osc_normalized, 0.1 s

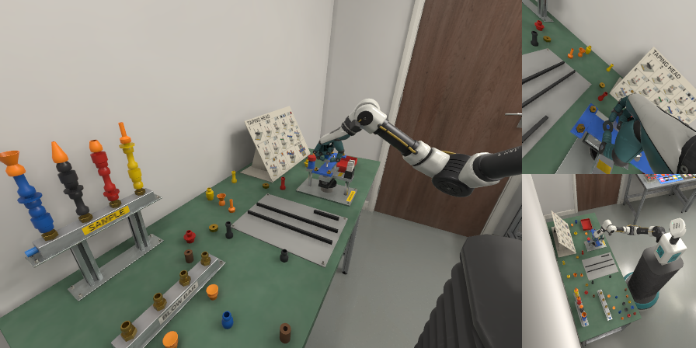R 522 -426 153, -1 1 -100, 100 8 0, 9, tips 18 30 106, 18 64 108, 6 44 68, -10 41 60, -21 40 55. Base. Camera 295 390 510, 48 -75 -44, -84 -54 -1

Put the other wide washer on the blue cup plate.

[0.002, -0.008, -0.001, 0.000, 0.000, 0.000, 1.00, 0.000, 0.000, 0.000, 0.000, 0.000, 0.000, 0.000, 0.000, 0.000, 0.000, 0.000, 0.000, -0.002, 0.007, -0.007, 0.000, 0.000, 0.000]
